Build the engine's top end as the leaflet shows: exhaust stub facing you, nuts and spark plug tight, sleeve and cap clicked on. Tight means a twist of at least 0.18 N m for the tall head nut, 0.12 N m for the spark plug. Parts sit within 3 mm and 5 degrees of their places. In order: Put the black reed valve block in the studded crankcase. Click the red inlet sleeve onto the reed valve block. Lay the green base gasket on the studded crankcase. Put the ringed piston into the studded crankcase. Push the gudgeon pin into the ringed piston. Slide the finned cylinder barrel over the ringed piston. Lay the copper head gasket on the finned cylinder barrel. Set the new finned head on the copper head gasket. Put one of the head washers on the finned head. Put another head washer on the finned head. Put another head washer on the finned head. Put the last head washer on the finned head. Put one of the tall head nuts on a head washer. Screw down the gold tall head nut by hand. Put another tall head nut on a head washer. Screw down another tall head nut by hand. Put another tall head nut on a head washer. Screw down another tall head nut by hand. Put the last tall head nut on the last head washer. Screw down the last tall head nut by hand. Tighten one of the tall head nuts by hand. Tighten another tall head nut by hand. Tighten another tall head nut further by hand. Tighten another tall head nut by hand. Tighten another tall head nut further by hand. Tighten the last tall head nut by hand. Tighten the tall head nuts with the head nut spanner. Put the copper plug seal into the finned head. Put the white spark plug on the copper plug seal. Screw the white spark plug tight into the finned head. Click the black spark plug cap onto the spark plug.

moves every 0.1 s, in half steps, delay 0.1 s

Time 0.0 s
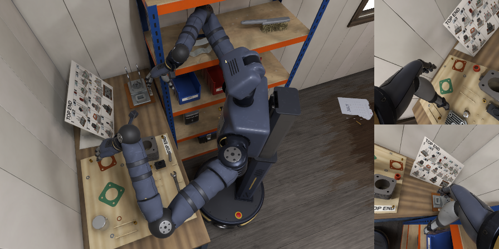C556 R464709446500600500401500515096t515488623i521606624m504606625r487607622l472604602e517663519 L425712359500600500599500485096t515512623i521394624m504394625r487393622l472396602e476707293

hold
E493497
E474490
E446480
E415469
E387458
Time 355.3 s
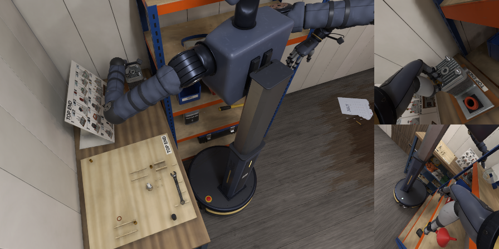C556 R645723493500600500412500452096t515488623i521606624m504606625r487607622l472604602e668623451 L410737496498600510519510402003t515463624i524446626m506444625r490459557l478459551e428682389

L500500502500570508500
L500500502500574508500r500499500
L502500502500582508500m500503498r500500501l500500501
L502500502500590508500t500494499m500503499
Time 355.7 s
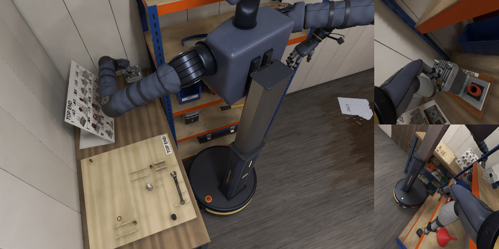C556 R645723494500600500412500452096t515488623i521606624m504606625r487607622l472604602e668623451 L410737496498599510465508407004t515464624i524446626m506444625r490457556l478459551e425679395

L502500502500600510500t500495499i499503499r500501501l501500501
L502500502499608513500r500501501l501501501
L502500502499610513500t500496499m500502499r500501502l501501502
L500500502498596511500m500501499r500500502
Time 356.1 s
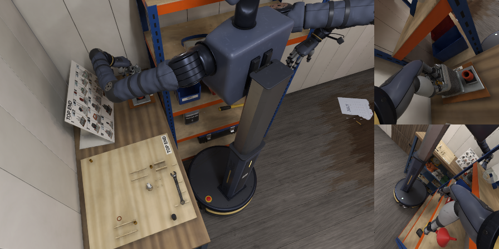C556 R645723494500600500412500452096t515488623i521606624m504606625r487607622l472604602e668623451 L410737496498599512415504448005t515465625i524446626m506445626r490458557l479459552e426679413

L500500500497554507500t500496499i499502499r500500502l500500502
L500500500497518503500t499496499r500501502l500500502
Lt499497499m500499500r500501503l500501502
L500500500i500502499l500501502
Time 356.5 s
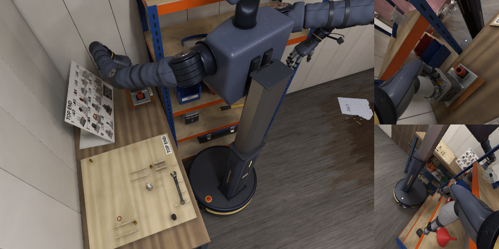C556 R645723494500600500412500452096t515488623i521606624m504606625r487607622l472604602e668623451 L411736496499599511400500490006t516467625i524446626m506445625r490459561l479460555e427675428

Lt499495499m500501500
Lt499493498m500503499
Lt499491497i499503499m500504498r500500498l501499499
Ll501499498
Lm500503499r500499497
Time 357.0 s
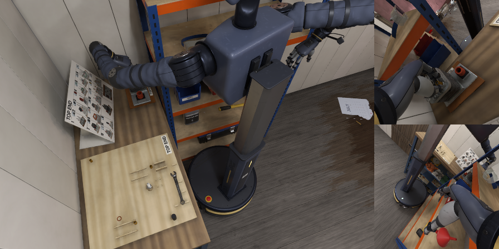C556 R645723494500600500412500452096t515488623i521606624m504606625r487607622l472604602e668623451 L410737496499599511401500490006t515466625i524446625m506444625r490459561l479460556e427675428

Lt500490497i499504499m500504499l500500498
Lt500489496i499505498m500505498r499499497l500500498
Lt500489497l500499498
Lt500494498i499502499m500502499r500500499l500500499
L500500500500498500500t500499500i499500500m499500500r501500501l500500501
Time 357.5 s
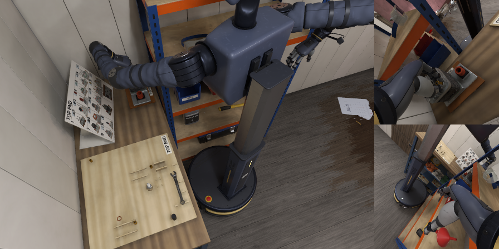C556 R645723494500600500412500452096t515488623i521606624m504606625r487607622l472604602e668623451 L410737496498599511401500490005t515466624i524447625m507444625r490458558l479459553e427675428

L500500500500496502500t500501500i500498500m500498500r501500502
Lt500503500i500497500m500497500
L500502500502480498500t500504500i500496500m500496500
L500502500500440492500t500507500i500490500m500492500r500501501l500500501e489516433
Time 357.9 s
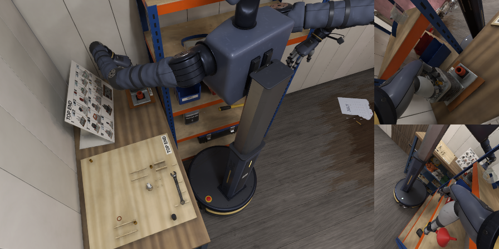C556 R645723494500600500412500452096t515488623i521606624m504606625r487607622l472604602e668623451 L410736496497599511401499488009t516468625i524444625m506442625r491458559l478459554e427675427

L500502498502408489500t500508500i500486500m500490500r499500502l500500502
L499500496504398489500t500504500i500490500r499500502
L499498496504400489500i500496500r499500502l500500502
L502498500504406489500r500500502
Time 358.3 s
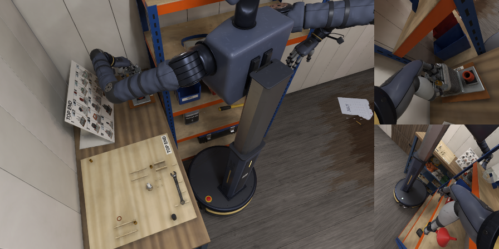C556 R645723494500600500412500452096t515488623i521606624m504606625r487607622l472604602e668624451 L410737496497599510424505435029t515475625i524431626m506432625r490458561l478459555e425680409

L502500502502410489500r500500502l500500502e498490427
L500500502502416491500r500500502
L502500502502422491500r500500502e513514458
L504500501502422491500e535552472
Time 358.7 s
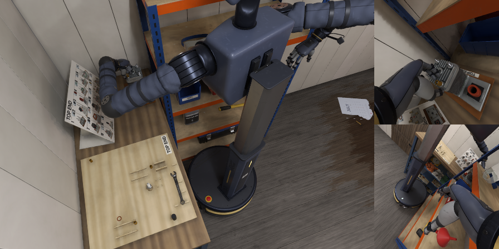C556 R645723494500600500412500452096t515488623i521606624m504606625r487607622l472604602e668623451 L410737496498600510474509404029t515475625i524431625m506431625r490459563l478459557e425679393

L502500502502418491500r500501501l501501501e555582488
L498500500502414491500r500501501e562586504
L498502498502406491500
L498500500500398490500l500501501
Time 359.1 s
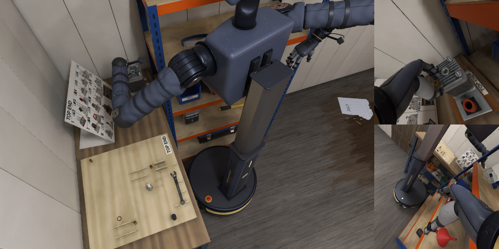C556 R645723493500600500412500452096t515488623i521606624m504606625r487607622l472604602e668623451 L411737496499599511541510409029t515475625i524431625m506431625r490459565l479460559e435693390

L498500500500394490500
L500500500500394490500
L500502500500396490500
L502502500499400488500
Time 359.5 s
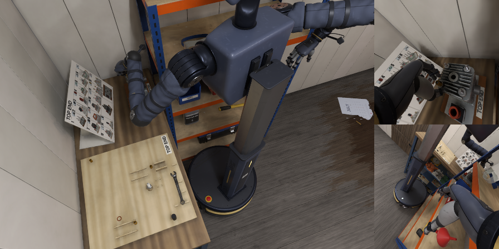C556 R645723494500600500412500452096t515488623i521606624m504606625r487607622l472604602e668623451 L410736496499599512593505464029t515475625i524431625m506431625r490460566l478461560e448707403

L502500500498434492500
L502500502498474498500
hold
L502502498498500498500
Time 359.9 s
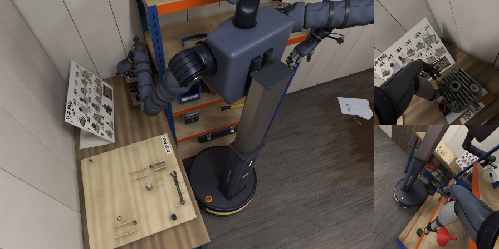C556 R646723494500600500412500452096t515488623i521606624m504606625r487607622l472604602e668623451 L410736496498599512599500512029t515475625i524431625m506431625r490460566l478461560e455710417

Lt500496500i500504500m500504500
Lt500494500i500506500m500505500
Lm500505500
Lt500495500i499506500m500505500
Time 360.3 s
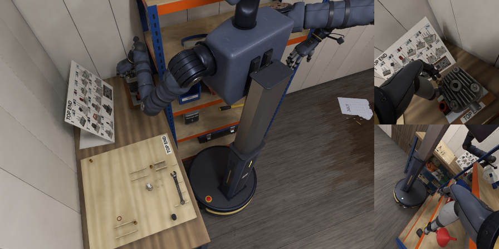C556 R645723494500600500412500452096t515488623i521606624m504606625r487607622l472604602e668623451 L411737496499599511599500512023t515472625i524434626m506434626r490460566l478461560e455710418

Lt499495500i500506500m500505500
Lt499495500i500506500m500506500
Lt500495500i500506500m500506500
Lt500495500i500506500m500501500
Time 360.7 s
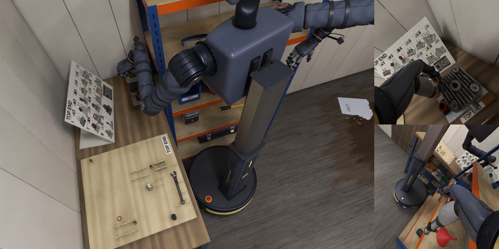C556 R645723494500600500412500452096t515488623i521606624m504606625r487607622l472604602e668623451 L411737496499599511599500512010t515466625i524441626m506440626r490460566l478461560e455710418

L500500500500504500500t500497499i499502499m500502499
L500500500499534504500t501491497i499504498m500505497r500500499l501500499e479496464
L500500500500568508500t501487495i498505497m500508496r500500497l501500497
L500500500500584510500
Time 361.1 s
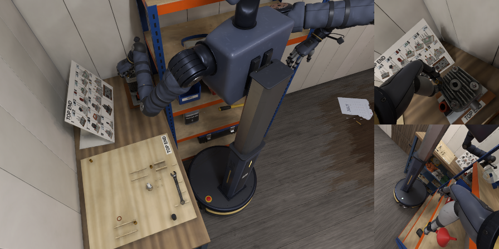C556 R646723494500600500412500452096t515488623i521606624m504606625r487607622l472604602e668624451 L410737496499599510600501501006t515464625i524444626m506441626r490460565l479461559e454709414

L500498500500588510500t501489496r500500497l501500497
L500498500500588508500t501487495i499506498m499508497r500500497l501499497e448456424
L500498500500588508500t501485495i499507498
L500498502500588510500t501484494m499509496r500500497l500500498
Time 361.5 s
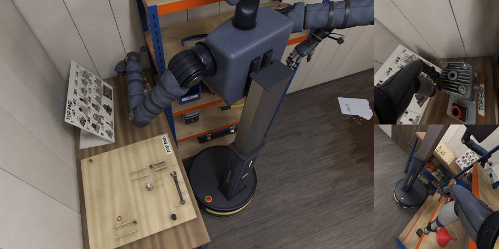C556 R645723493500600500412500452096t515488623i521606624m504606625r487607622l472604602e668623451 L411737496498599510585507447005t516463624i524444625m507442625r490460562l479461556e444703397

L500500502500588510500i498507497l500500498
L500500502500584508500r500499497l500500498
L500500502500580508500l500499498
L498498502499558506500e470460505
